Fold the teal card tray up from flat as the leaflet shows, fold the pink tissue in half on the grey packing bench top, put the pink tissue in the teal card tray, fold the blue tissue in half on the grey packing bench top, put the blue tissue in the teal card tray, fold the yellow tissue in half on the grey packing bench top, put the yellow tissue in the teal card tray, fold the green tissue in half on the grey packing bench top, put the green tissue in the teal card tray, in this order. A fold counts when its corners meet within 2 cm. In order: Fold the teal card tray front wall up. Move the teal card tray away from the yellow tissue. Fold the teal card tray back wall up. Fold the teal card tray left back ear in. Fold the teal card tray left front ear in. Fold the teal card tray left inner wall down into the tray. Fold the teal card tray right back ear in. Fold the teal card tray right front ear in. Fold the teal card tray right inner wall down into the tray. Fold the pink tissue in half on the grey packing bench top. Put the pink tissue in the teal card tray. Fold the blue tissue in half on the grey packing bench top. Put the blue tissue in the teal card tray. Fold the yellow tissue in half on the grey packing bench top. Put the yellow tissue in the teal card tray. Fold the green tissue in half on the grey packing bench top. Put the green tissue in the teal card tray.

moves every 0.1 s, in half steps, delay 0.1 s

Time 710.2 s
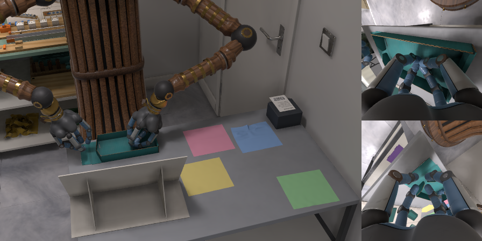C540 R392822592541590513586457527029t500475679i525500679m500524679r475500679e275712608 L446831606454588487542534584000t500504671i514498677m504486677r491493673e562741670

R495528493 L501532502
R502520499
R504516502
R509508503 Lt500504503i488502494m496512493r505507499
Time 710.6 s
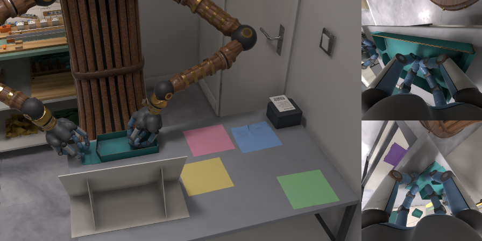C540 R391827591548587513584450522029t500476679i525500679m500524679r475500679e270720616 L446831606454588487542534584000t500504671i514498677m504486677r491493673e562741670

R515504504
R518502505500502500500t500496502
R516502506
Rt500495503 Lt500503503i487502493m496513492r506507498
